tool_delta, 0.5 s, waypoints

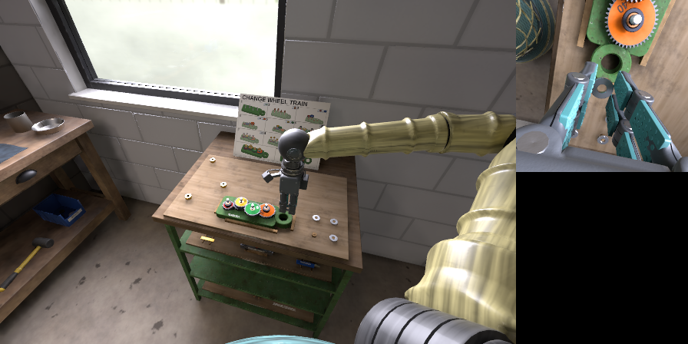R 99 560 503, 1 100 0, 27 -1 96, 23. Base. Head -29 40. Camera 675, 0 64 77, 100 0 0

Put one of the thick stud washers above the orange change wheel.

R577515512501501500494 B500500500 E500500
